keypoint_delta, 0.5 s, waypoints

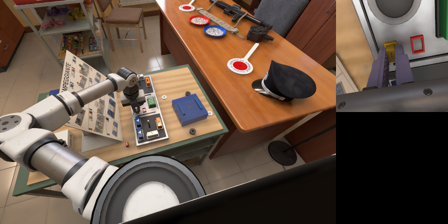R -166 622 439, 0 100 0, 97 0 26, 11. Base. Camera 674, 0 83 56, 100 0 0

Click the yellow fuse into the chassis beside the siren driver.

R500500500487500496513500503 B500500500
